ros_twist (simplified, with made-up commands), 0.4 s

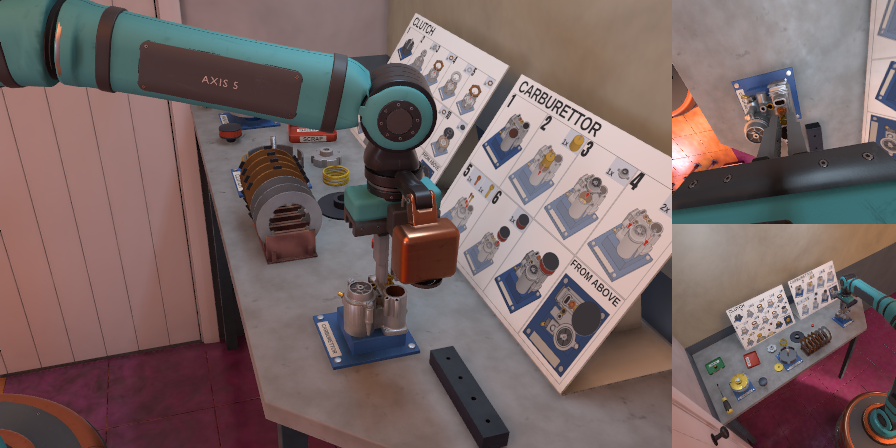R 744 -155 103, 0 0 -100, 100 6 0, 10. Camera 527 -830 581, 18 85 -50, 98 -21 0

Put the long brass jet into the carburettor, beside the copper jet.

twist: {linear: {x: 0.000, y: 0.001, z: -0.003}, angular: {x: 0.00, y: 0.00, z: 0.00}}
gripper: {position: 0.000}
